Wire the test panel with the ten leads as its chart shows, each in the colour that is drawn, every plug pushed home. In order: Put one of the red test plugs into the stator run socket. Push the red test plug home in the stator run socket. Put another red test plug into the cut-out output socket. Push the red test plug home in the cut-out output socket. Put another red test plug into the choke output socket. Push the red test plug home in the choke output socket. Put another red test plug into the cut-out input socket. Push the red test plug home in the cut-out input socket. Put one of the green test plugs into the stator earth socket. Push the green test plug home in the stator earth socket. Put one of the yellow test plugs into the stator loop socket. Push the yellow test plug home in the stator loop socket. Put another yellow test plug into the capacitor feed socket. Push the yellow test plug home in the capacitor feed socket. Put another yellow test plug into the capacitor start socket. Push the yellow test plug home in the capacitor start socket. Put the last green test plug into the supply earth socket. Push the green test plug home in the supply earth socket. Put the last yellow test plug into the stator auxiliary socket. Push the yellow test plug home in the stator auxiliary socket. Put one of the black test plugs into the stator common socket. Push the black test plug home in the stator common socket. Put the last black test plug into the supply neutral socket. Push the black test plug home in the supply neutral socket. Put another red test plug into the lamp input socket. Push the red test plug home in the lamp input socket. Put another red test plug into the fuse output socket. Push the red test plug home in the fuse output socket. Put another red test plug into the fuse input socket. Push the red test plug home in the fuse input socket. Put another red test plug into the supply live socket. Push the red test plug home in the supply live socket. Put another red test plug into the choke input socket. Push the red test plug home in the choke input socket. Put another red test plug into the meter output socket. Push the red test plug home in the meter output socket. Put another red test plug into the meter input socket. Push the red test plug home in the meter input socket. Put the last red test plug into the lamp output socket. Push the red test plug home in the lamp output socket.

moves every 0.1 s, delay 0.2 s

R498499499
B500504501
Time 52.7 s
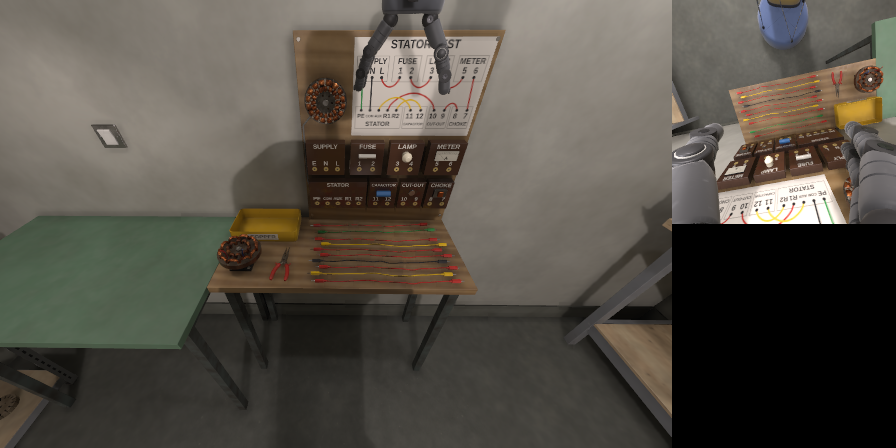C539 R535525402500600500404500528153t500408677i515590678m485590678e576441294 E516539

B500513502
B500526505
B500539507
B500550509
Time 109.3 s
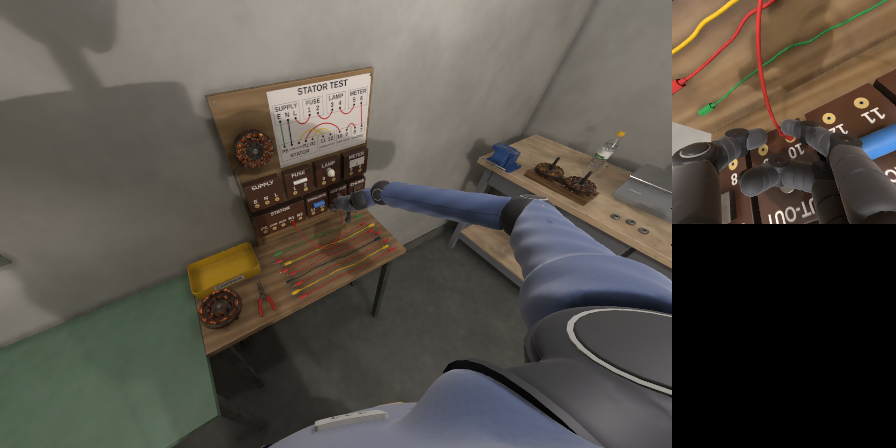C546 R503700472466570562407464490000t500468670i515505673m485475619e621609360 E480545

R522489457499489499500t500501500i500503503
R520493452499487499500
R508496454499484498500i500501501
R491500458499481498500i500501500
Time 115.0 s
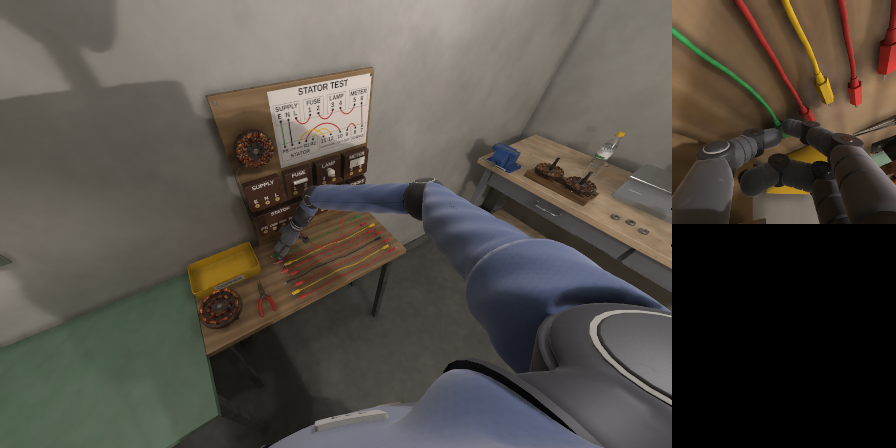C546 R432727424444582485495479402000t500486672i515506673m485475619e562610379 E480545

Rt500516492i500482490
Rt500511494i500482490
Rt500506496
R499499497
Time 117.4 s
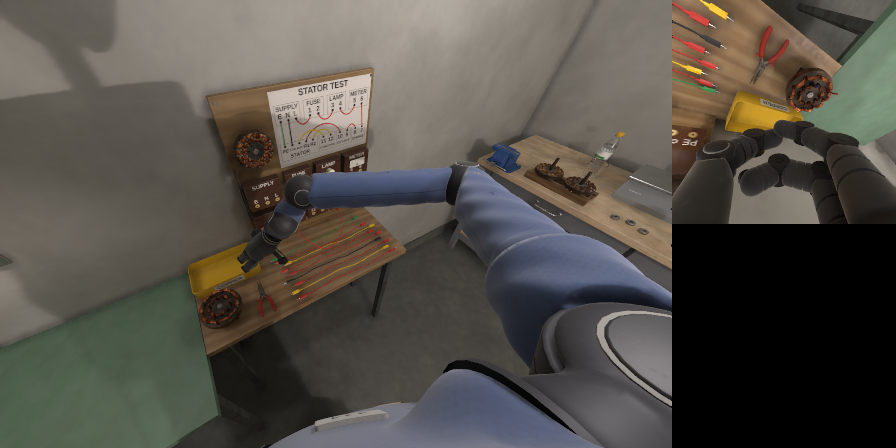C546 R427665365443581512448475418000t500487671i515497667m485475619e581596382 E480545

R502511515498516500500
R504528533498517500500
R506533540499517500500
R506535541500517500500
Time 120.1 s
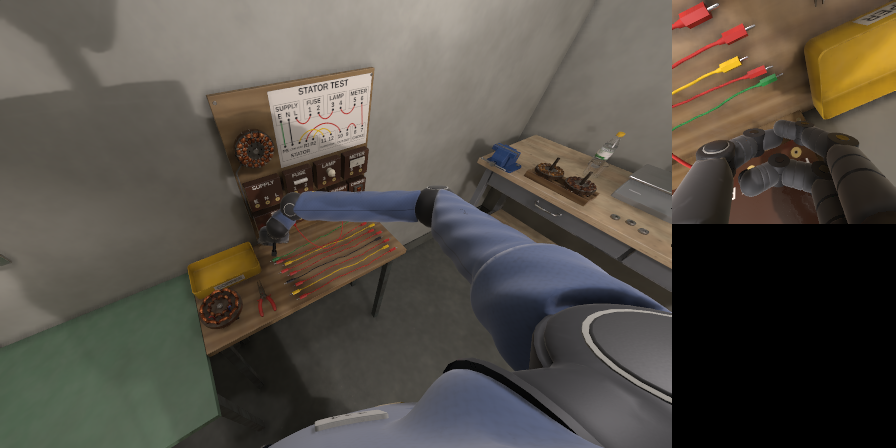C546 R430703422467582547406471486000t500486671i515497667m485475619e569614377 E480545

Rt500486501
hold
Rt500494500
Rt500498499
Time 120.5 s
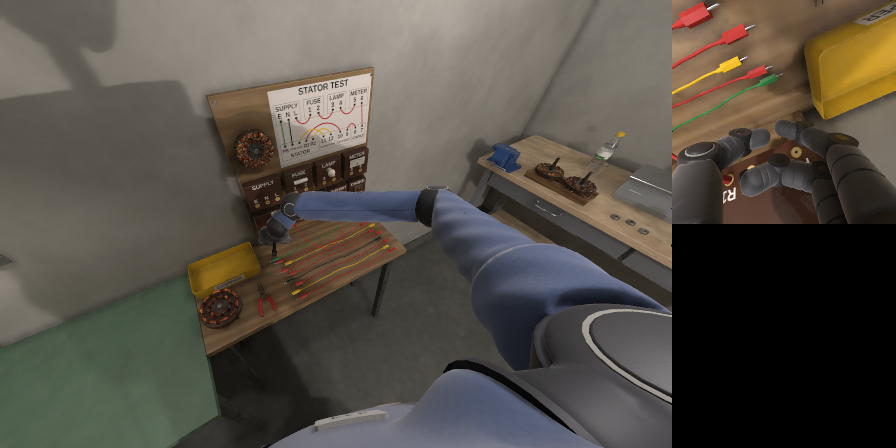C546 R430703422467582547406471486000t500466671i515498668m485475619e569614377 E480545

hold
hold
R508499502500504500500
R519499506501508500500
R531500510502511500500
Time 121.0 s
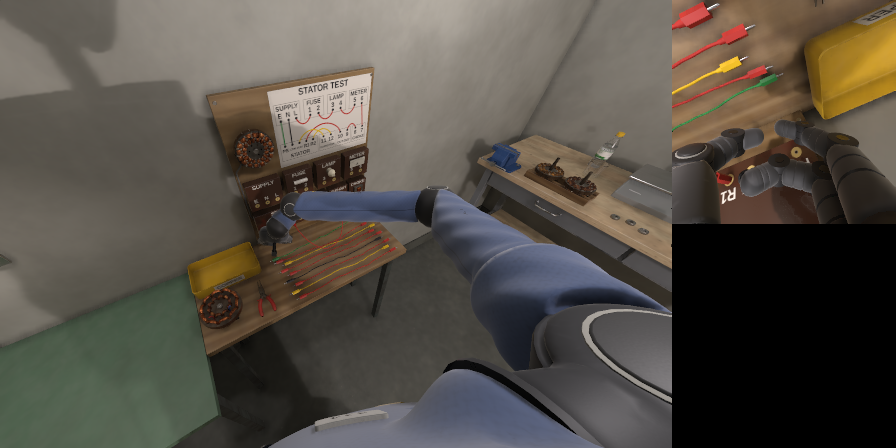C546 R430703422467582547406471486001t500463670i515498668m485475619e569614377 E480545

R538500513502513500500e521502495
R545501516502516500500e522501495
R547501518502517500500
R548501518502518500500
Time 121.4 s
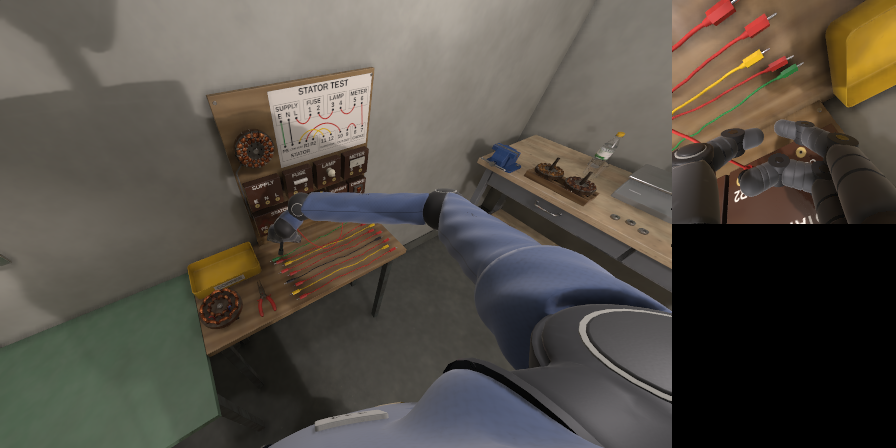C546 R442704427474581553404470499001t500463670i515498668m485475619e576616375 E480545

R547500518503518500500
R548501518503518499500e516505493
R548501518503518499500e513504494
R549500519502518499500e511506493
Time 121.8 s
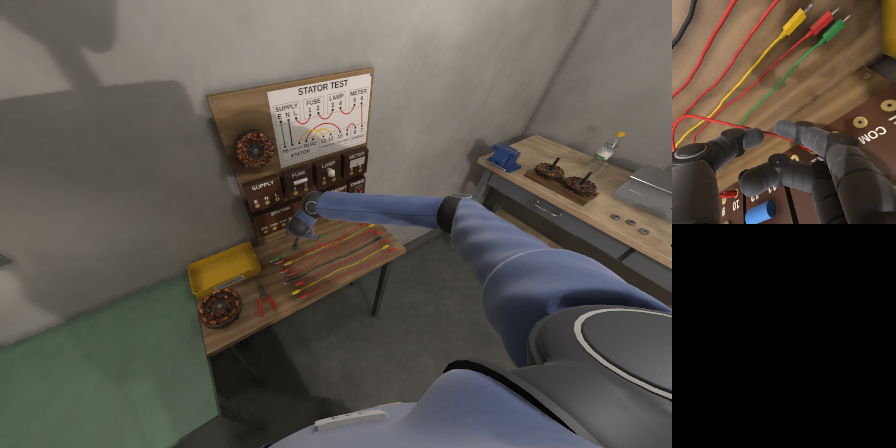C546 R463705435488579560407469522001t500463670i515498668m485475619e585618371 E480545

R549501519502518499500e510509492
R548500519502518499500e507509492
R548501518502518498500e503510493
R548500518503518498500e500510493
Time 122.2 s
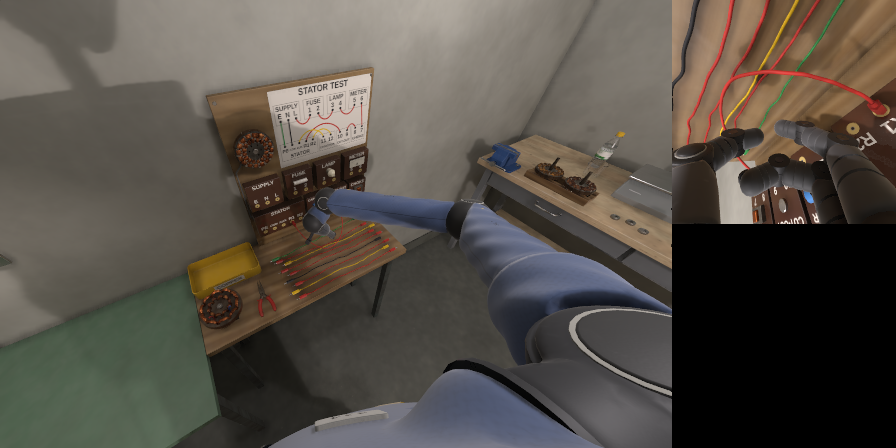C546 R484705443504578563416469544001t500463670i515498668m485475619e591620368 E480545

R548500519503519498500e498511494
R548500519502519498500e496510495
R547500519502518498500e493508496
R548501518502518497500e492507498
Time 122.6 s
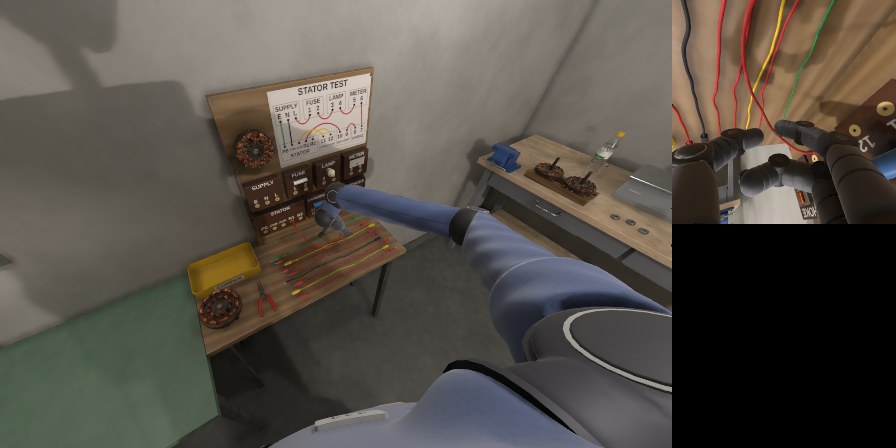C546 R508706453523575561432468566001t500463670i515498668m485475619e593626364 E480545

R547501519502518497500
R545503521502519498500
R540506523502518498500
R526514525501516498500e477503505
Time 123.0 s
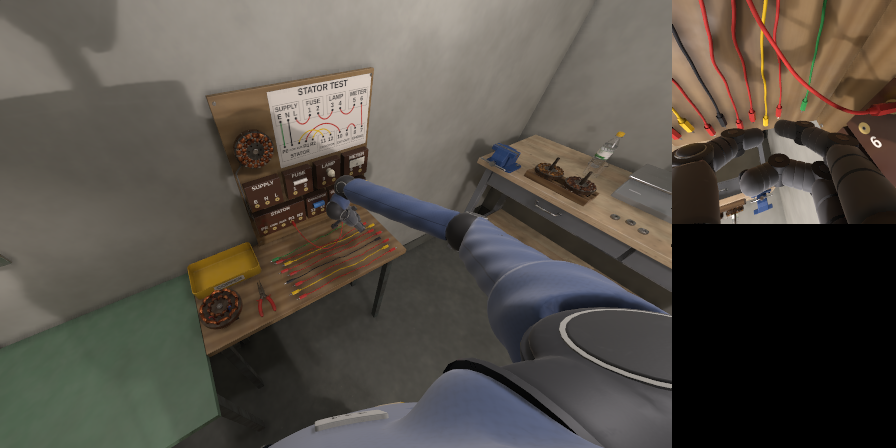C546 R529708461540573555450468580001t500463670i515498668m485475619e590628363 E480545

R511520526501514498500e470502508
R498521522501510498500
R492516518502506499500
R491511512502503500500
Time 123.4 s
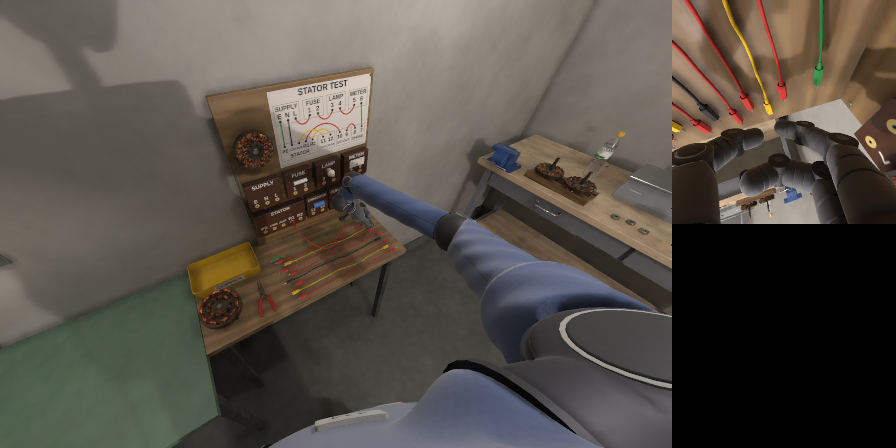C546 R539714471552572546467468589001t500463670i515498668m485475619e582630365 E480545

R494507506501501500500
R495501502
R497498500
hold
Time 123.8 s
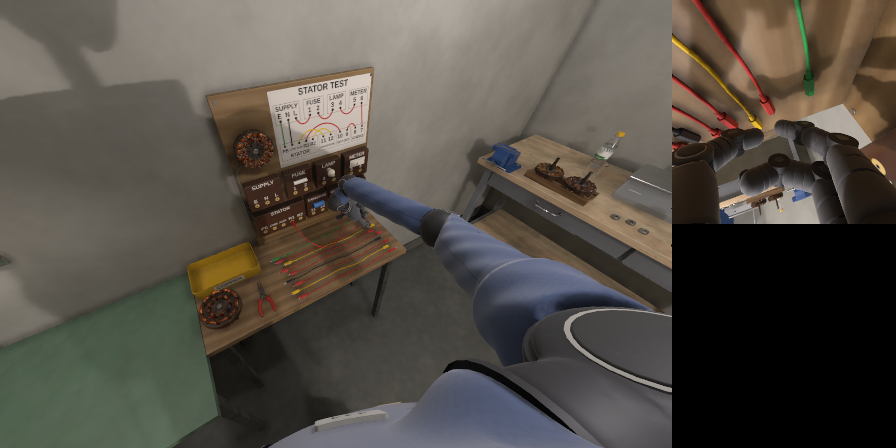C546 R537720477556571543472467590001t500463670i515498668m485475619e574628368 E480545

R499498498500500500500
hold
hold
hold
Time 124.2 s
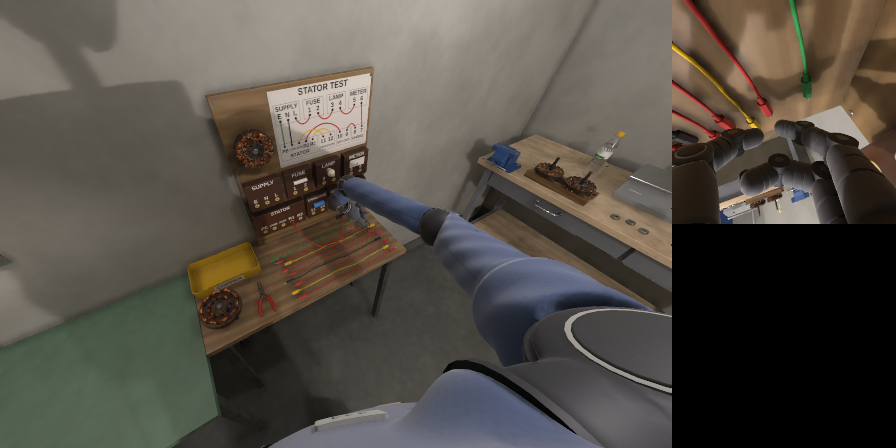C546 R537720477556571543472467590001t500463670i515498668m485475619e574628368 E480545

hold
hold
hold
R496507495
R494515493501499499500
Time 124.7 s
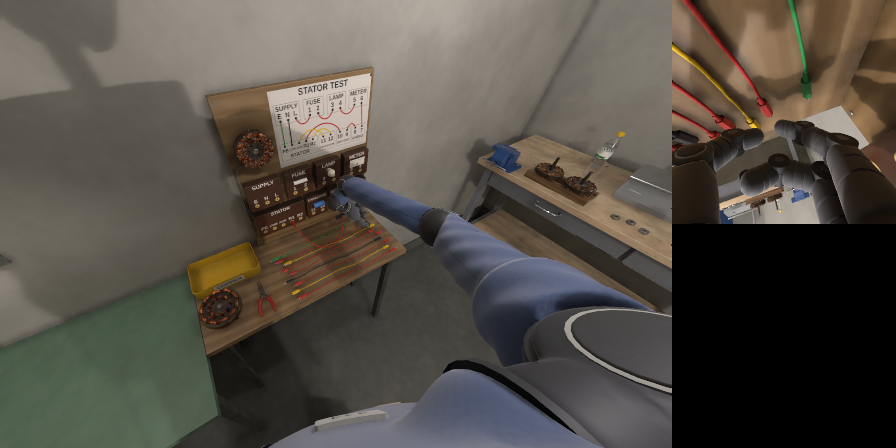C546 R537720477556571543472467590001t500463670i515498668m485475619e574628368 E480545

R495516494
R498511497
R499505498
hold
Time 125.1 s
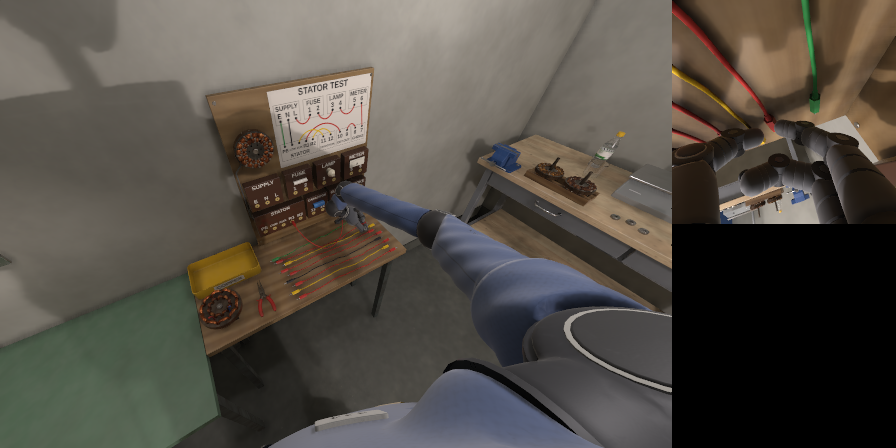C546 R535726476556570544471467590001t500463670i515498668m485475619e573629367 E480545

hold
hold
Rt500494501
Rt500512499
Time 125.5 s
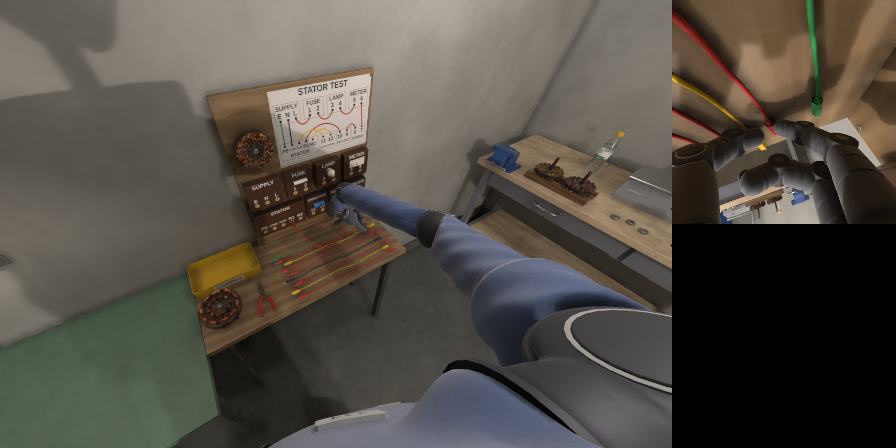C546 R535727476556570544471467590000t500464670i515498668m485475619e572629368 E480545

Rt500518500
hold
Rt500518499
Rt500520495i500499500
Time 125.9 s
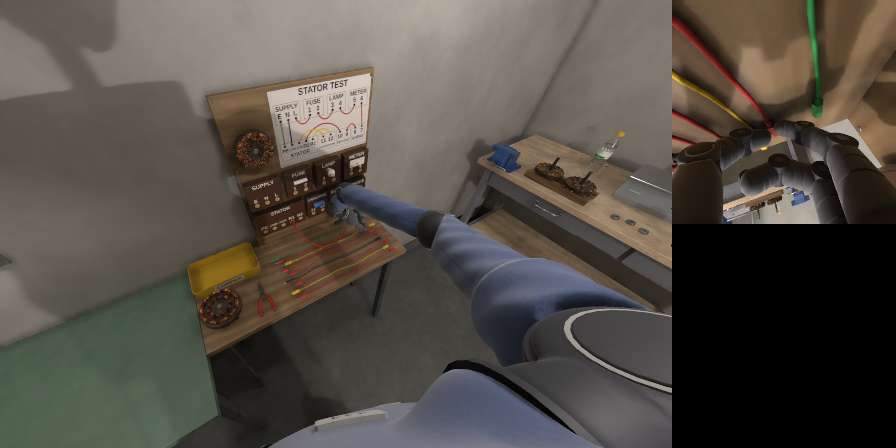C546 R535727476556570544471467590000t500476670i515498669m485475619e572629368 E480545

Rt500523491i500496499
Rt500523490i500490495
Rt500523490i500484492
Rt500522490i500482490
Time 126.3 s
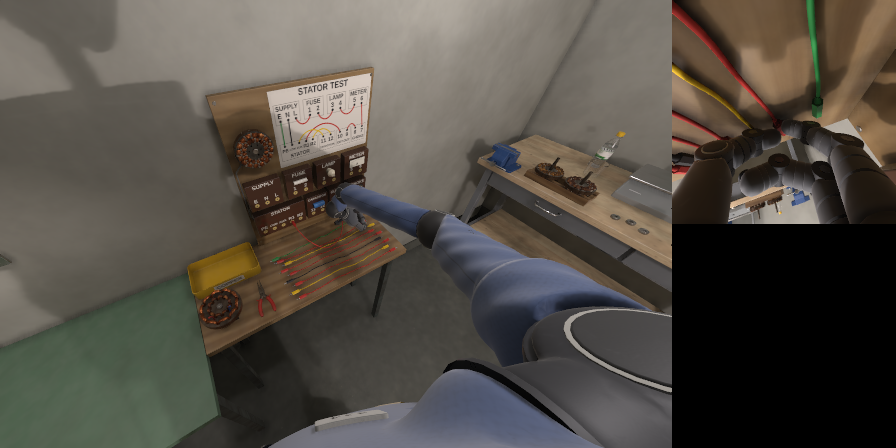C546 R535727476556570544471467590000t500486671i515507673m485475619e572629367 E480545

Rt500519491i500482490
hold
hold
R500497498
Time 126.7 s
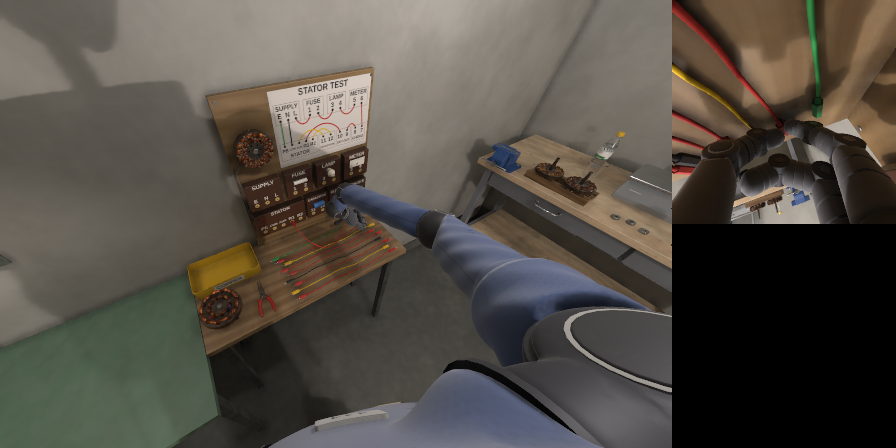C546 R535727476556570544471467590000t500490673i515509674m485475619e572629367 E480545

R500495498
R500491498
R501487497500499500500
R507482492500497500500
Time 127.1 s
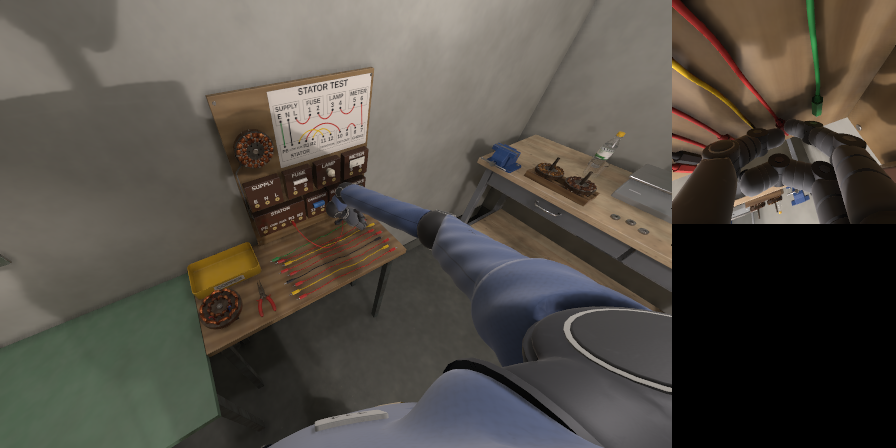C546 R535726476556570544471467590000t500490673i515509674m485475619e573629367 E480545

R516477484500495500500e531497495
R526473477500493500500
R532469473499491500500
R534468471499490500500
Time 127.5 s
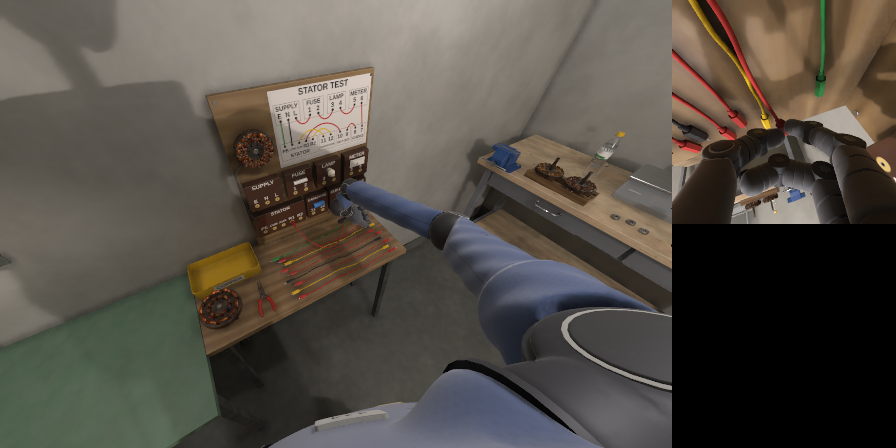C546 R540719472553570547466466588000t500490673i515509674m485475619e581629365 E480545

R534467470499490500500
R534467470499491500500e559481482
R534467470500491500500e560474482
R534467470499490500500
